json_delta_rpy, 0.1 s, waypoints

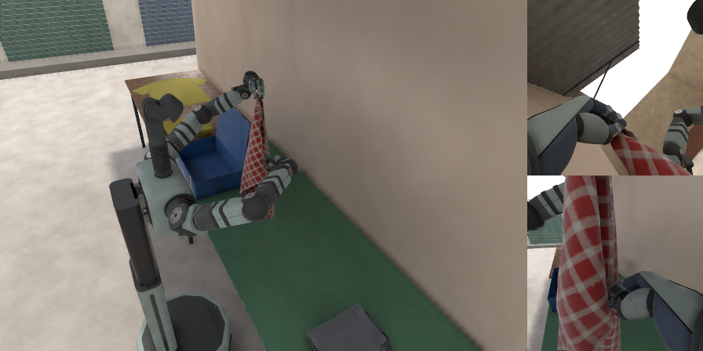R 478 -46 474, -43 59 -69, 75 65 8, 0, tips 15 43 101, 22 46 105, 4 46 104, -10 42 102. L 476 43 762, -22 -84 -49, 11 48 -87, 0, tips 12 -44 101, 20 -44 105, 3 -48 105, -11 -42 102. Base. Camera -94 -1123 1330, 37 71 -59, 89 -45 2

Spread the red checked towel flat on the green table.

{"right": {"position": {"x": 28.8, "y": -38.0, "z": 22.6}, "rotation": {"roll": -1.9, "pitch": -10.7, "yaw": -7.6}, "thumb": {"thumb_x": 0.9, "thumb_y": 17.5, "thumb_z": -10.2}, "index": {"index_x": -5.0, "index_y": -14.6, "index_z": -7.0}, "middle": {"middle_x": -0.1, "middle_y": -7.1, "middle_z": -3.1}, "ring": {"ring_x": 0.0, "ring_y": -0.1, "ring_z": 0.0}}, "left": {"position": {"x": 28.6, "y": 22.7, "z": -4.1}, "rotation": {"roll": 1.0, "pitch": 0.1, "yaw": 12.0}, "thumb": {"thumb_x": 3.8, "thumb_y": -17.0, "thumb_z": -10.1}, "index": {"index_x": -3.1, "index_y": 13.6, "index_z": -6.8}, "middle": {"middle_x": 1.4, "middle_y": 8.0, "middle_z": -4.1}, "ring": {"ring_x": 0.0, "ring_y": 0.1, "ring_z": 0.0}}, "base": {"forward": 0.0, "left": 0.4, "turn_left": 0.0}}
